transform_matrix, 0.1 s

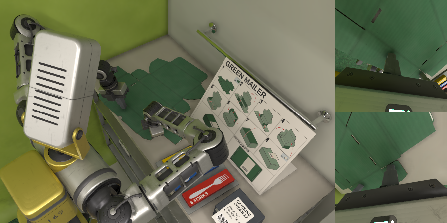R 393 74 17, 16 28 -95, -36 -88 -32, 0. L 381 256 19, 19 -23 -95, 47 -83 30, 0. Base. Camera -44 -507 1036, 42 47 -78, 74 -67 0
right matrix: 0.921 -0.356 0.157 0.393 -0.387 -0.879 0.279 0.074 0.039 -0.318 -0.947 0.017; gripper: 0.000
left matrix: 0.860 0.473 0.191 0.381 0.508 -0.829 -0.233 0.256 0.048 0.297 -0.954 0.019; gripper: 0.000
base: 0.000 0.000 0.000

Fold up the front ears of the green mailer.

right matrix: 0.921 -0.356 0.158 0.395 -0.387 -0.883 0.267 0.070 0.044 -0.307 -0.951 0.011
left matrix: 0.860 0.474 0.188 0.378 0.505 -0.843 -0.185 0.281 0.071 0.254 -0.965 0.029
